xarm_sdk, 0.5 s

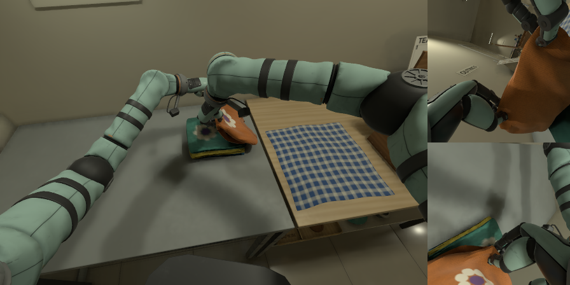R 533 65 182, 50 -30 -81, -26 84 -47, 2, tips 13 32 104, 17 47 105, 2 47 104. L 662 103 181, 51 -29 -81, -26 84 -47, 0, tips 12 -35 102, 17 -48 105, 1 -48 105. Base. Head 8 46. Camera 122 12 596, 62 10 -78, 14 -99 -1
right.set_servo_cartesian([533.2, 64.6, 181.5, -150.0, 20.2, -151.5])
right.set_gripper_position(26)
right.move_thumb(13.1, 32.2, 104.2)
right.move_index(17.4, 47.5, 105.1)
right.move_middle(1.6, 47.0, 104.4)
left.set_servo_cartesian([661.8, 103.0, 180.7, -149.8, 20.9, -150.9])
left.set_gripper_position(5)
left.move_thumb(12.1, -35.1, 102.4)
left.move_index(17.4, -48.4, 105.3)
left.move_middle(1.3, -47.9, 104.9)
base.move(0.0, 0.0, 0.0)
head.move(8.0, 46.0)

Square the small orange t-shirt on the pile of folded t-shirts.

right.set_servo_cartesian([524.9, 90.5, 156.7, -149.3, 20.0, -151.3])
right.set_gripper_position(0)
right.move_thumb(17.9, 68.2, 82.2)
right.move_index(16.1, 22.8, 91.4)
right.move_middle(3.8, 36.2, 99.0)
left.set_servo_cartesian([653.7, 129.0, 156.3, -148.7, 20.4, -150.5])
left.set_gripper_position(0)
left.move_thumb(17.8, -65.8, 83.6)
left.move_index(16.4, -24.8, 92.9)
left.move_middle(4.2, -35.4, 98.4)
head.move(7.9, 46.0)
